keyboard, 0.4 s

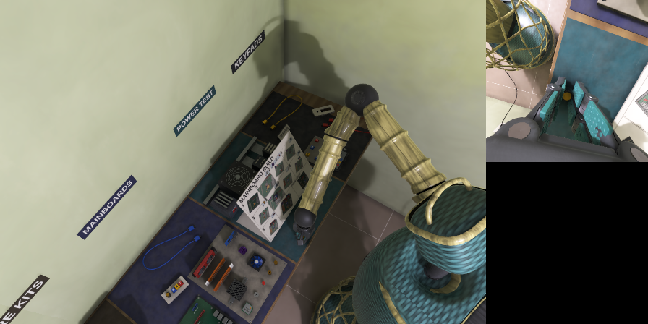R 99 1488 516, 0 100 0, -83 0 56, 17. Base. Camera 1513, -10 85 53, 99 11 0

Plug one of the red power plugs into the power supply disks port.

> d11 f4 s8 x2
